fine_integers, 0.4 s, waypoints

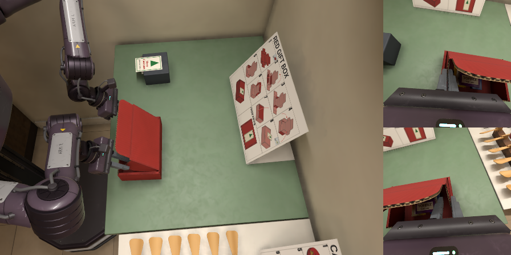R 418 -71 144, 62 -4 -78, -12 -99 -5, 18. L 432 129 144, 63 -2 -77, 0 -100 4, 2. Base. Camera 615 -416 1055, 4 45 -89, 100 -9 0
41811,-7133,14440,-29543,2013,-10402,1814,43183,12924,14416,29275,260,10467,190,0,0,0

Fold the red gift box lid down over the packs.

39190,-8581,18711,-28268,3226,-7462,2714,43131,12939,14296,29307,195,10404,44,-11,7,1
